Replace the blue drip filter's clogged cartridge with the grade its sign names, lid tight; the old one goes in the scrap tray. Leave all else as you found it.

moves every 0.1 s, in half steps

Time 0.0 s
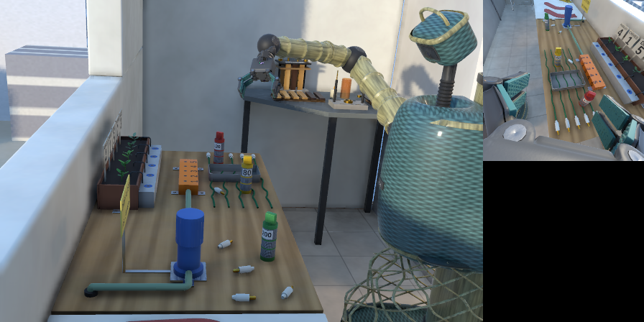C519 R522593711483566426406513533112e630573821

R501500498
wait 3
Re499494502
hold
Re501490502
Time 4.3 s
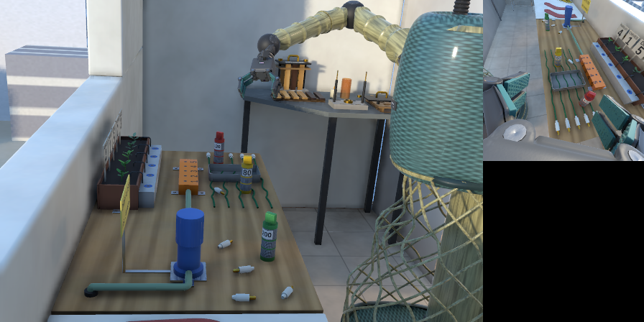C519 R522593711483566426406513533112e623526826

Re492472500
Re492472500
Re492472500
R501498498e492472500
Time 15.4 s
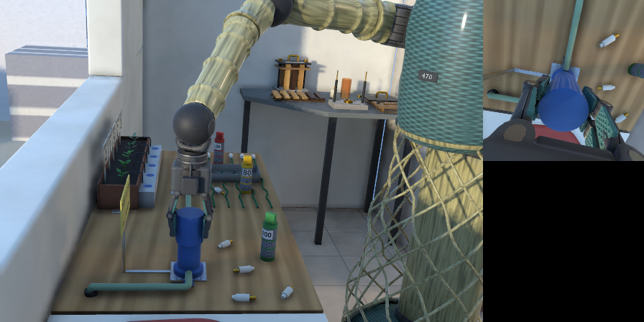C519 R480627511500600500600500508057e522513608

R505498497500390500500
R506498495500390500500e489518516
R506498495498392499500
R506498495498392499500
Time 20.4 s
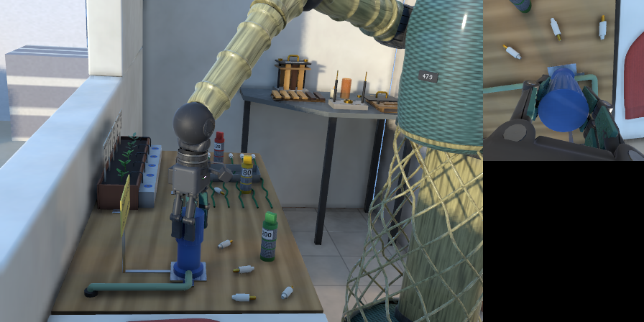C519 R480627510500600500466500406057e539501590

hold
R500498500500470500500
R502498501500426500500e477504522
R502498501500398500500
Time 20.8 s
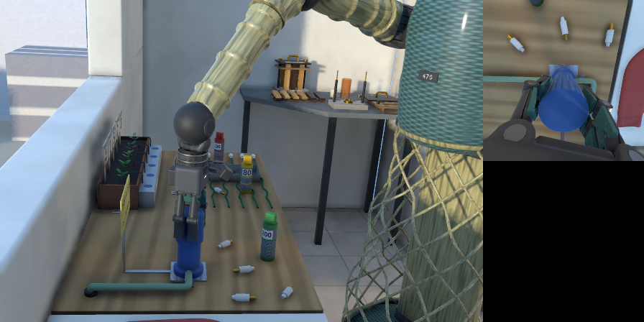C519 R480627510500600500490500400057e537501592

R502498501500388500500
R502498499500388500500
R502498499500388500500
R502498499500388500500
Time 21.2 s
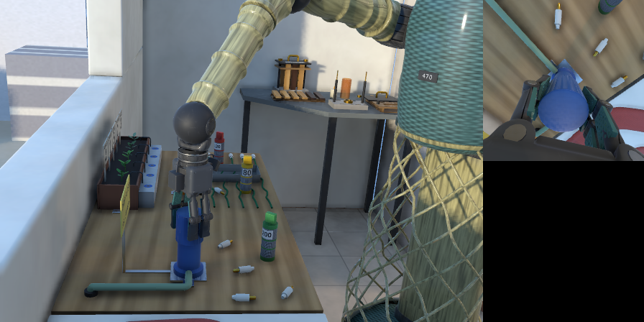C519 R480627511500600500567500426057e532503598

R502498499502388501500e474520524
R502498499502388501500
R503498497500388500500
R503498497500388500500
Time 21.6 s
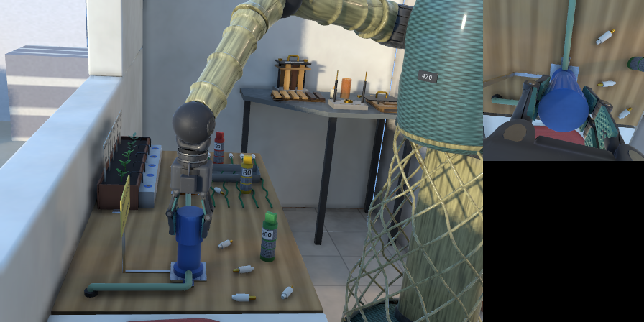C519 R480627511500600500600500500057e527507603

R505498497500388500500
R505498497500388500500
R505498497498386499500e479520523
R505498497498390499500
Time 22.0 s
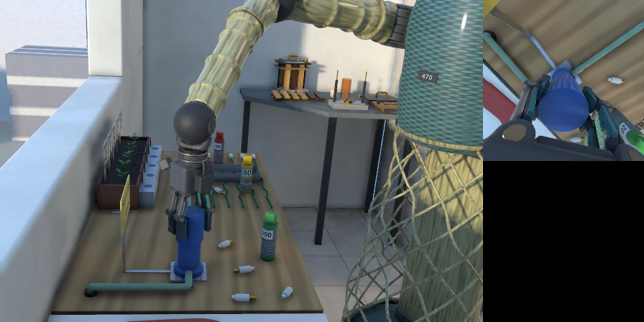C519 R480626511500600501567500574057e523510607

R505498497498392499500
R506498495500392500500
R506498495500392500500e487520515
R506498495501392498500
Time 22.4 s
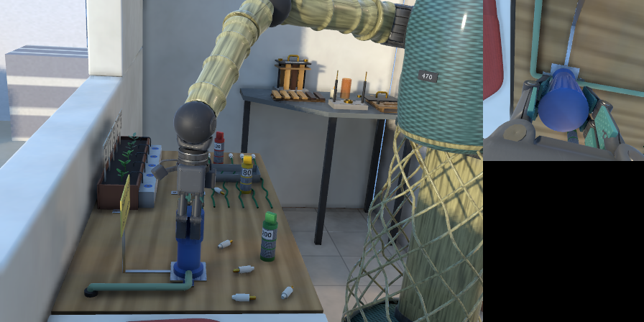C519 R479626511499600500494500600057e520514610

R506498495501392498500
R506498495501394498500
R506498495500394500500e483536522
R506498495500406500517e476558532
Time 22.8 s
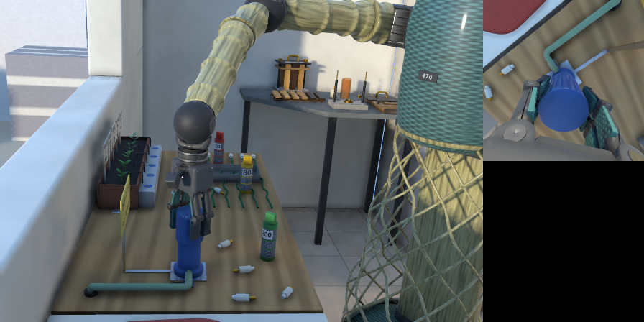C519 R479626511500600500424500565057e518519614

R506498495500446500500
hold
R505500497500498500500
hold
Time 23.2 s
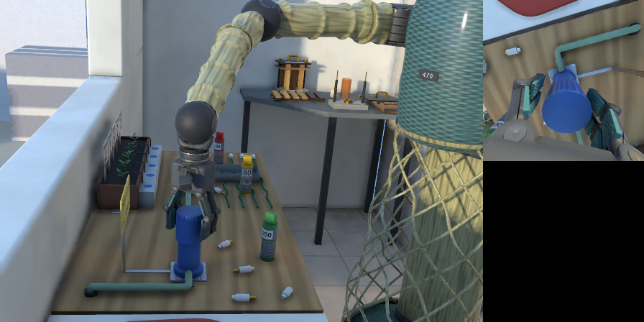C519 R480626510500600500411500545074e516524616

hold
hold
R500498500
hold
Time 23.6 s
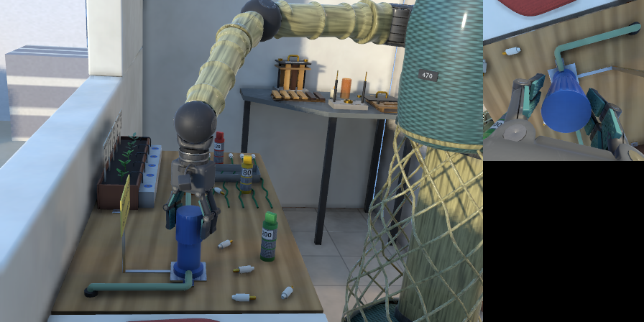C519 R480626511500600500411500545074e516524616

hold
R500498500
hold
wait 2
R502500501500544500500
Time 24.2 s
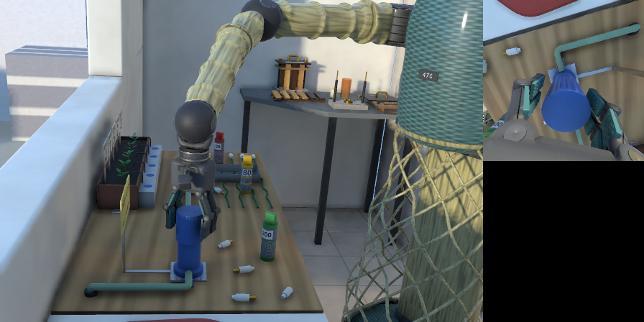C519 R480626510500600500412500548074e516523616

R502500501500588500500e511472484
R500500500500606500500e519456477
R500498500500606500500
R500496500500608500500
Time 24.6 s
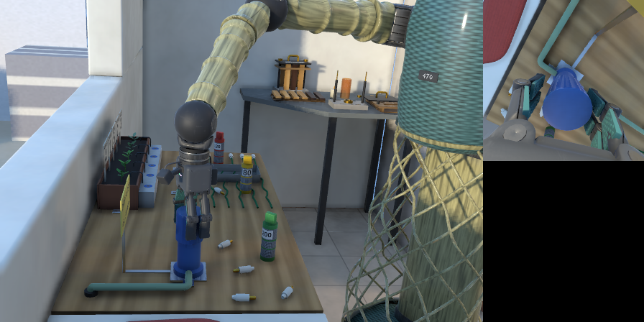C519 R480626510500600500472500596074e519517612

R499500502498606499500
R499500502498606499500
R500500500501606498500
R501498498501606498500
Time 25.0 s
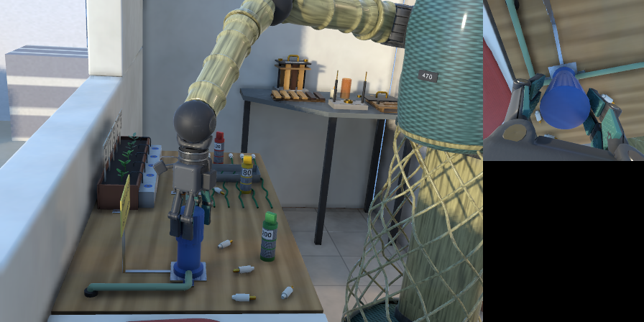C519 R480626510500600500548500587074e521512609

R500500500500606500500
R502500501500608500500e513484483
R502498501500610500500
R499498502500612500500
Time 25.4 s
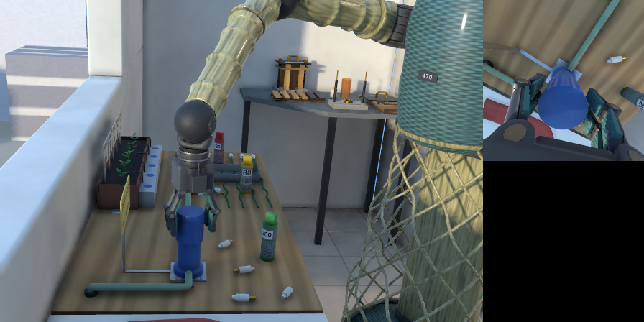C519 R480626510500600500597500525074e525508605

R500498500500612500500
R500500500500612500500e518486480
R500498500500612500500
R499500502500612500500
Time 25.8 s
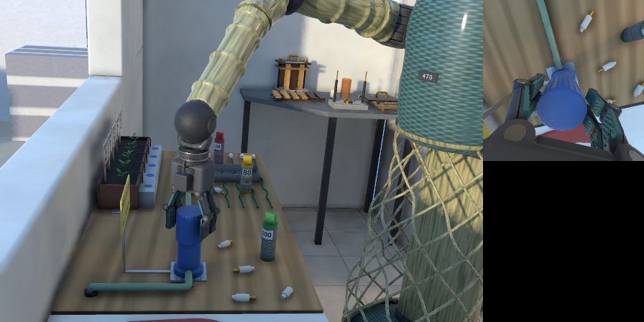C519 R480626510500600500583500445074e529505600

R500500500500610500500
R502500501500612500500
R500498500500612500500e521490479
R499498502500612500500
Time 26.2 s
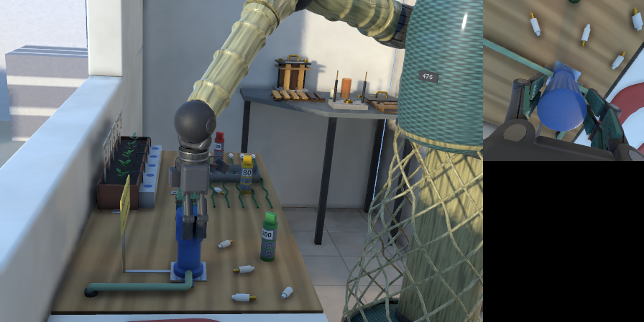C519 R480626510500600500516500401074e534502595

R499500502500612500500
R500500500500588500500
R501498498500542500500
hold
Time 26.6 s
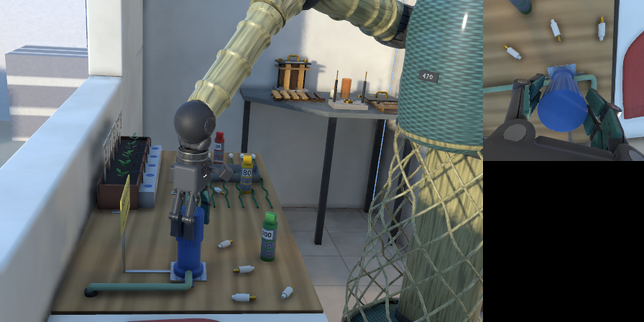C519 R480626510500600500466500406074e538500591

hold
R499500502500500500471
hold
hold
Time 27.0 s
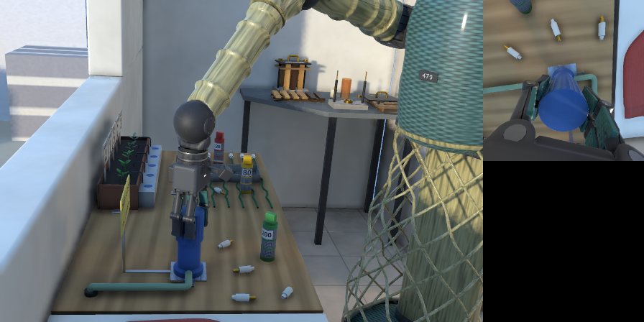C519 R480626510500600500466500406057e538500591

hold
hold
hold
R500500500500474500500
R502498501500430500500
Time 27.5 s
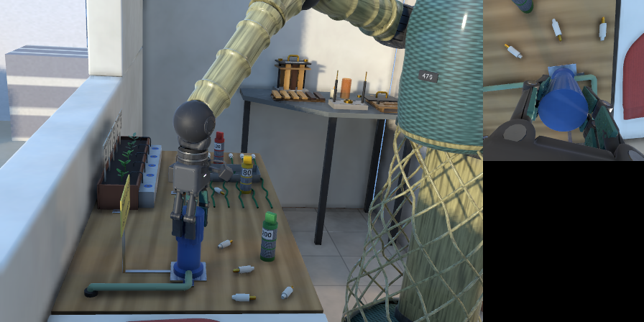C519 R480626510500600500472500404057e538500591

R502498499500398500500
R502498499500390500500e470510531
R502498499500388500500
R502498499500388500500
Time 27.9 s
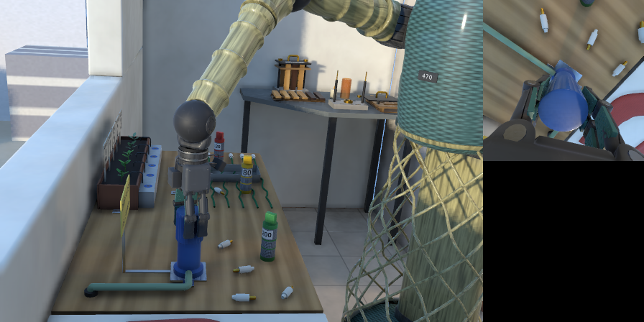C519 R480626511500600500549500413057e532502597

R503498497500388500500
R503498497500388500500
R503498497500388500500
R503498497500386500500
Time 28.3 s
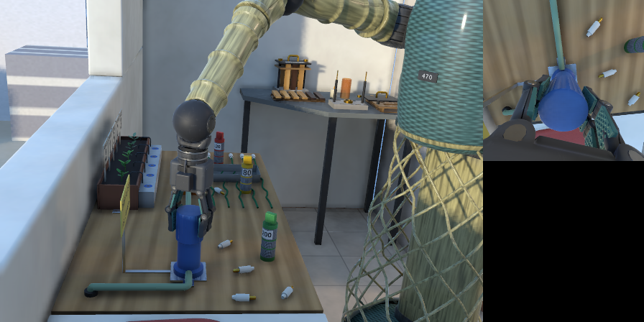C519 R480626511500600500597500476057e528505602

R504498495500386500500e479522523
R506498495500386500500
R506498495498388499500
R506498495498392499500
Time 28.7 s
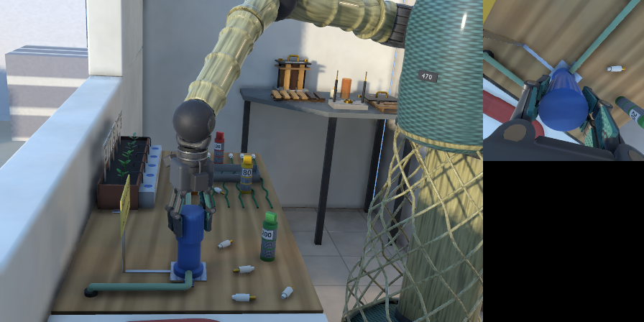C519 R479625511500600501582500557057e524509606

R506498495498394499500
R506498495498392499500e485518516
R506498495498392499500
R506498495500394500500e487520515
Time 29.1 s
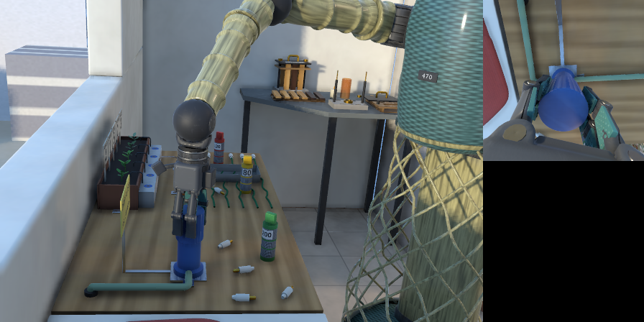C519 R479625511500600500517500599057e521513610

R507498496500394500500
R508498494501394498500
R507498496501394498500e490520512
R508498494501392498500e486536521
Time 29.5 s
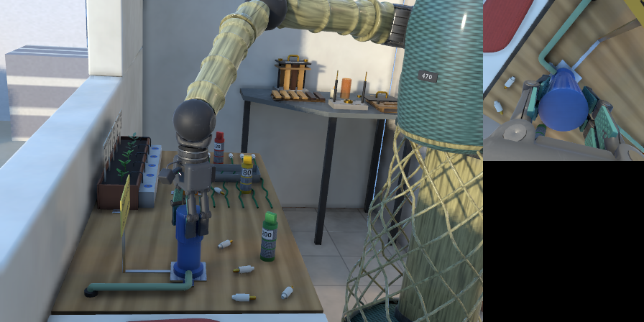C519 R479625511499600500442500581057e518516613

R508498494500400500517e479554529
R508496494500436500500e485544523
R506498495e496518505
hold
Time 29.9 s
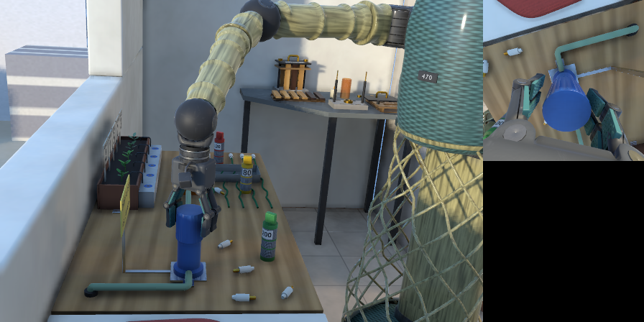C519 R480625510500600500411500545074e516524617

hold
hold
hold
hold
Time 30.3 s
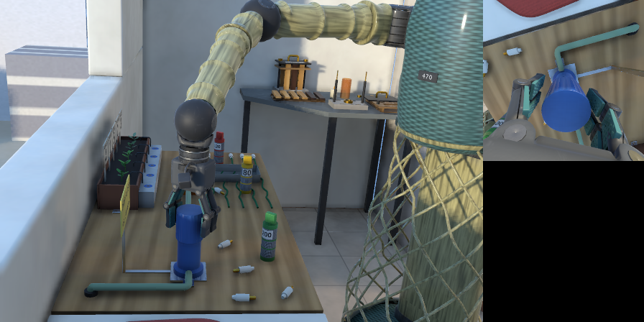C519 R480625511500600500411500546074e516524617

hold
hold
R500500500500544500500
R500500500500588500500e512470481
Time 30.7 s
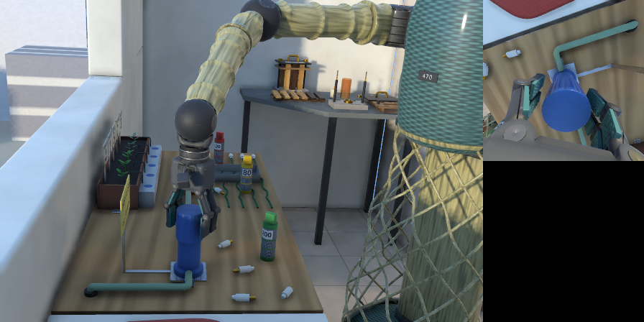C519 R480625511500600500417500556074e516523616

R502498501501604498500e521450471
R502498501500606500500
R500498500500606500500
R499500502500606500500
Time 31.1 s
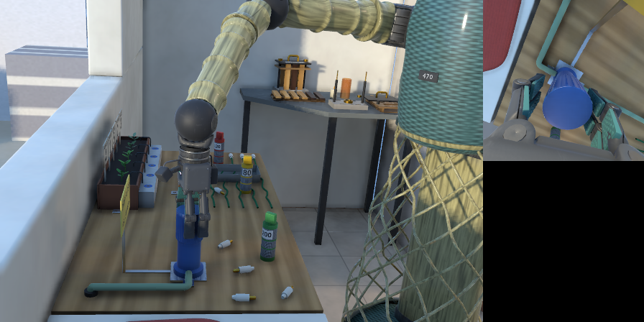C519 R480625510500600500481500598074e519515611

R498500501500606500500
R500498500500608500500e512482489
R502498499500606500500
R502500501500606500500
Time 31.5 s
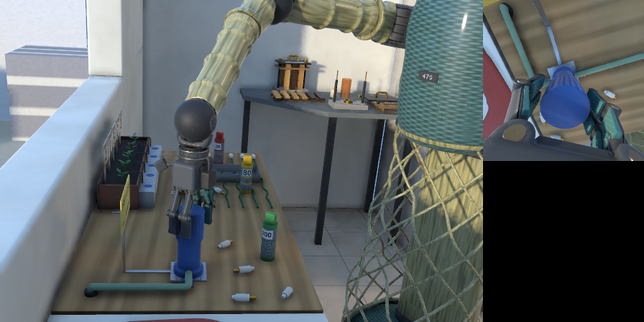C519 R480625510500600500557500582074e522511608

R499500502500608500500
R500498500500610500500e515482486
R500498500500612500500
R500500500500612500500
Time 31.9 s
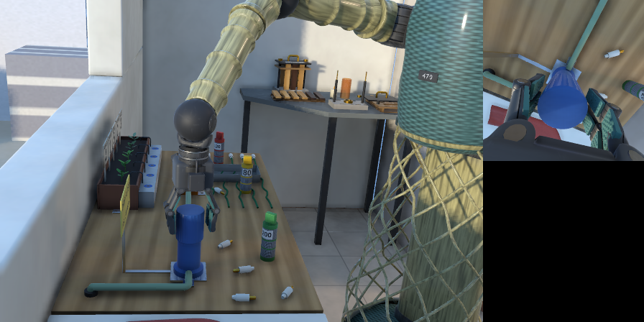C519 R480625510500600500599500514074e525507604

R500500500500610500500
R500498500500612500500e518486482
R502498501500612500500
R499500502500612500500
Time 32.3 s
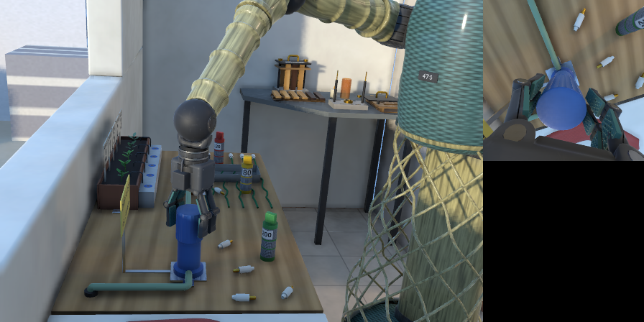C519 R480625510500600500577500436074e530504600

R500500500500610500500
R500500500500610500500
R500498500500612500500e524490476
R499498502500612500500
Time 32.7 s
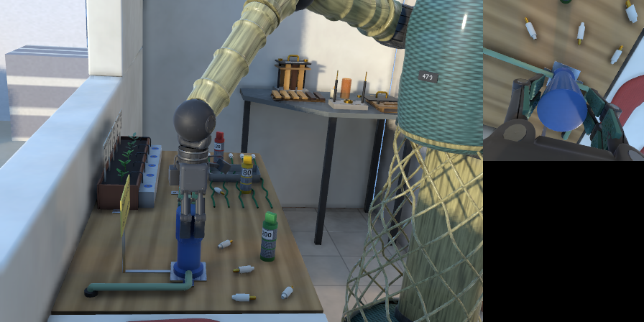C519 R480625510500600500505500400074e535501594

R499500502500586500500
R500500500500542500500
R500498500499512502500
hold
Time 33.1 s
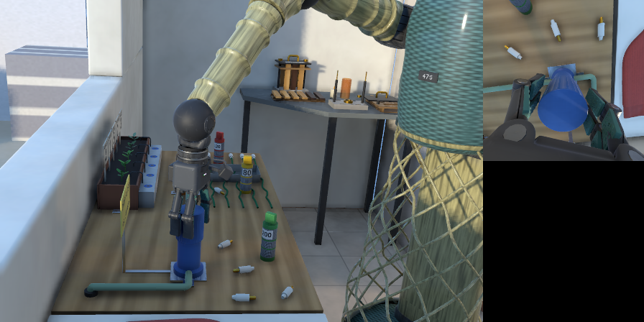C519 R480625510500600500466500406074e538500592

R500498500500498500471
R502500501
hold
hold
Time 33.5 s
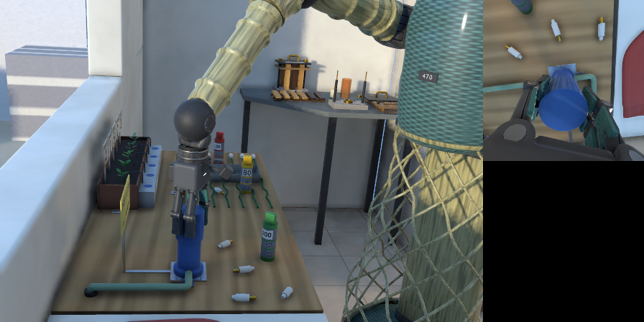C519 R480625510500600500466500406057e538500592

hold
hold
R500500500500476500500
R500500500500432500500
R502500499500402500500e471510527
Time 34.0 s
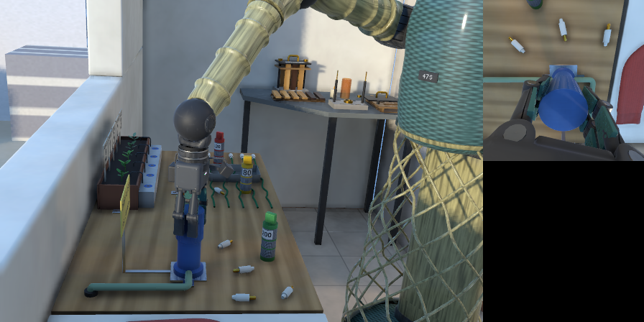C519 R480625510500600500488500401057e536500593

R502500499500392500500
R502500499500390500500
R502500499500390500500
R503500497502390501500
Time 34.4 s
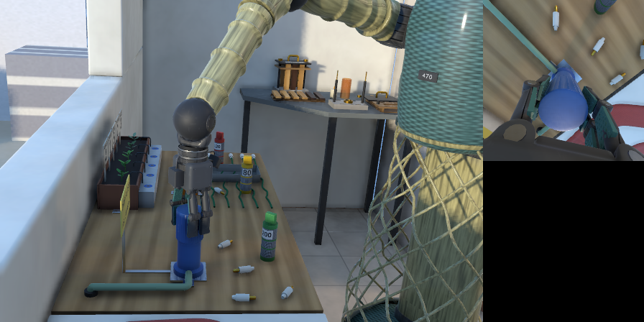C519 R480625511500600500564500423057e531502599

R503500497502390501500
R503500497500390500500e479518523
R503500497500390500500
R503500497500390500500
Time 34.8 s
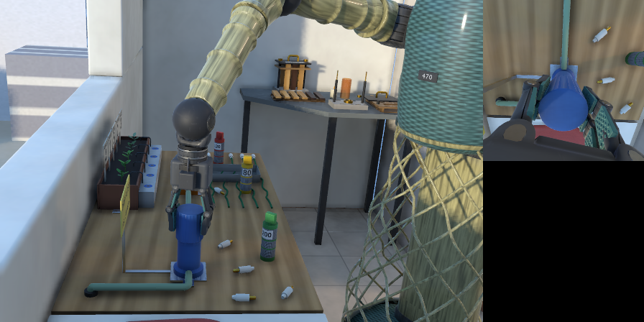C519 R480625511500600500600500494057e526506604

R506500495499390502500e481518522
R506500495500390500500
R506500495500392500500
R506500495500390500500
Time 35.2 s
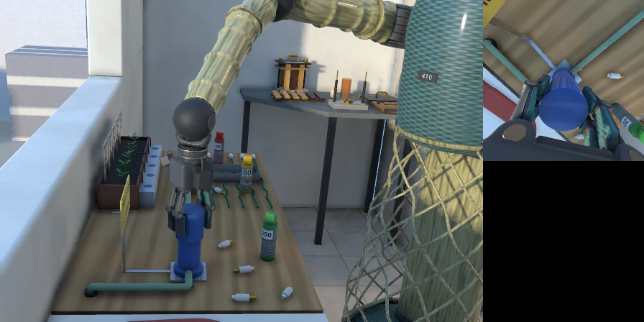C519 R479625511500600501573500568057e523510607

R506498495500390500500
R506498495498392499500e484520520
R506498495500390500500
R507498496500392500500
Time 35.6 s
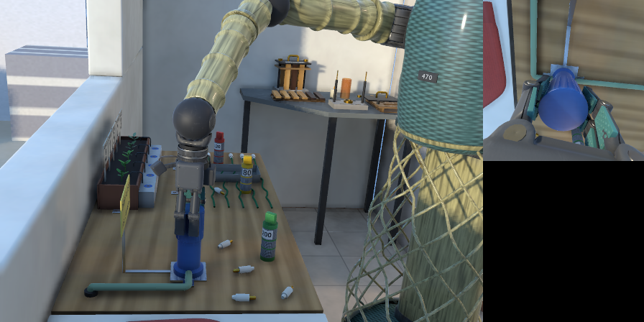C519 R479625511500600500501500600057e520514611

R508498494500392500500
R508498494500396500500e490520514
R507498496500396500500
R506498495500412500500
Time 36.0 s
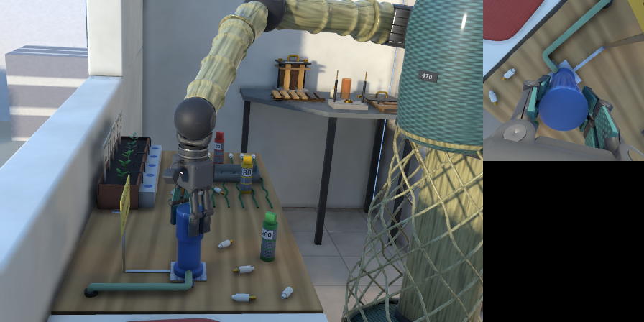C519 R479624511499600500430499571057e518517614

R506492495501450498500
R506490495
hold
hold
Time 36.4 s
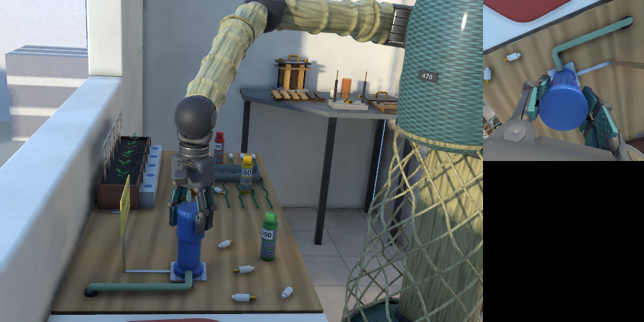C519 R480623510500600500416500554057e518517614

hold
hold
hold
R502466501
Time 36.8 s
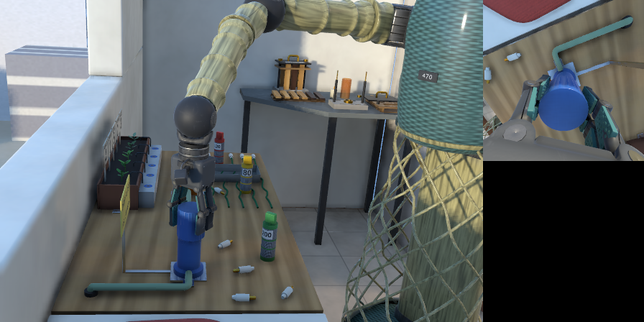C519 R480623510500600500416500554057e518517614

R499436504500502500500
R490422518
R482440539500504500500e480460546
R467480563
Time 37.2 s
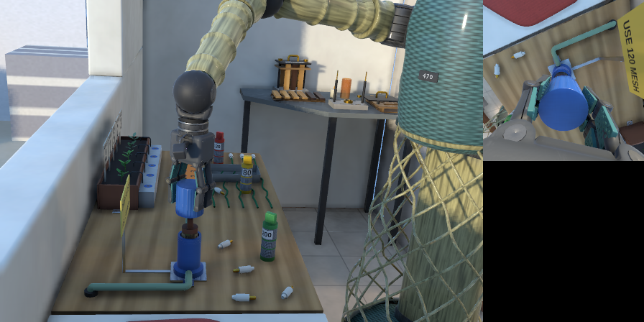C519 R478610514499600500417499556057e515508620

R455524583501504498500
R451548588
R454554584500504500500
R457556583e472524559
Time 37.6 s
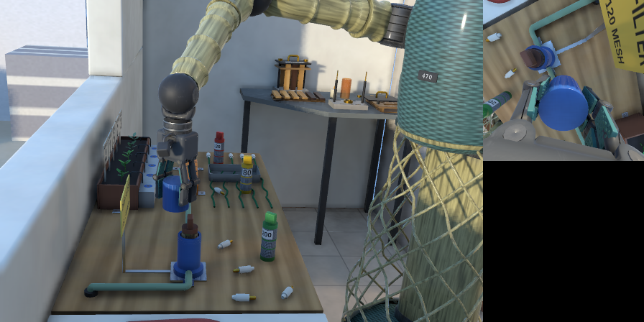C519 R468618532500600500418500558057e509508633

R457556583500502500500e474528559
R457560581500504500500e478530554
R458566577500504500500
R467574563500504500500
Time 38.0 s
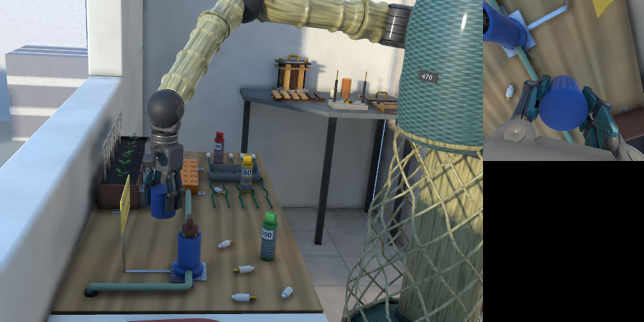C519 R459631550500600500420500560057e504515645

R476576545
R489570524
R498552506499500502521
R502528499
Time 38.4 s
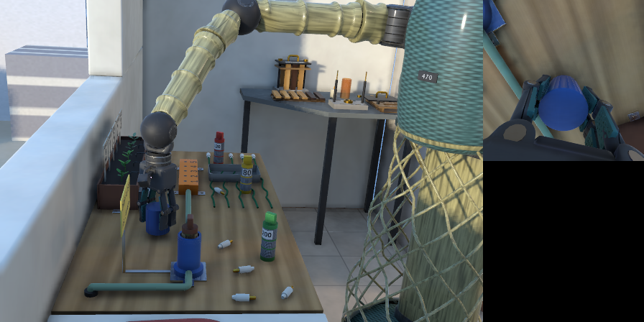C519 R456646556500600500421500561057e503524646

hold
hold
hold
hold
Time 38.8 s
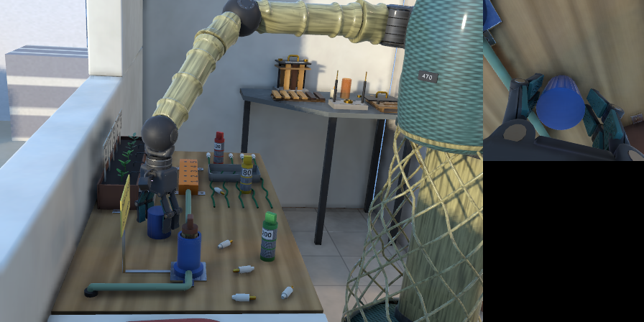C519 R456647556500600500421500561078e503524646

hold
hold
R500470500495500503500e495480524
R501440498489502507500e491456539
R504416493481502513500
